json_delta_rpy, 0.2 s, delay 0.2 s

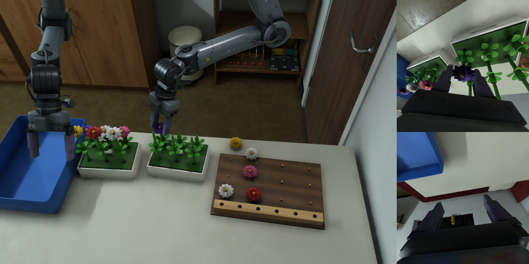R 450 -219 1042, 57 0 -82, 0 100 0, 94. L 222 27 918, 29 -19 -94, 55 83 0, 47. Base. Camera 964 294 1787, -64 -12 -76, -12 99 -5

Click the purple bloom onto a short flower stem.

{"left": {"position": {"x": -1.9, "y": 0.1, "z": -8.9}, "grip": 0.37}}
